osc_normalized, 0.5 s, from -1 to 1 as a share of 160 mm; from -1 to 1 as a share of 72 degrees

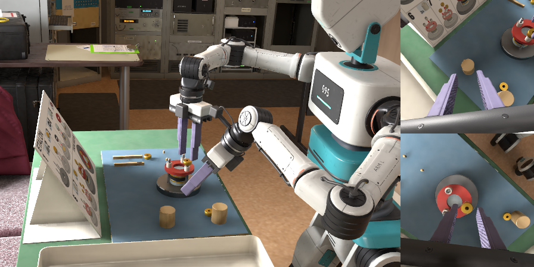R 492 -112 140, 0 -1 -100, -60 80 0, 40. L 509 105 151, 47 -33 -82, -57 -82 0, 41. Base. Camera 689 1236 766, -16 -91 -38, -99 14 7

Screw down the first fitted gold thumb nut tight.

[0.000, 0.000, -0.060, 0.000, 0.000, 0.004, 0.38, 0.000, 0.000, 0.000, 0.000, 0.000, 0.000, 0.36, 0.000, 0.000, 0.000]
